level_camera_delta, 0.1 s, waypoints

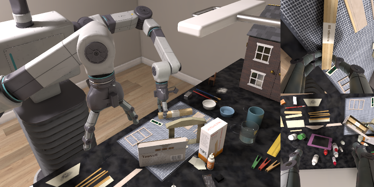R -105 403 447, 0 100 0, 76 0 65, 126, tips 0 -75 146, 12 74 147, -12 74 147. L 71 726 910, 3 98 -21, 15 -21 -97, 19, tips 0 16 144, 12 -19 146, -12 -19 146. Camera 752, -4 55 84, 100 7 0

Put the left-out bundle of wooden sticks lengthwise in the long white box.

R500500500500500500500 L497488494500500500486t500480491i500518494m500518493
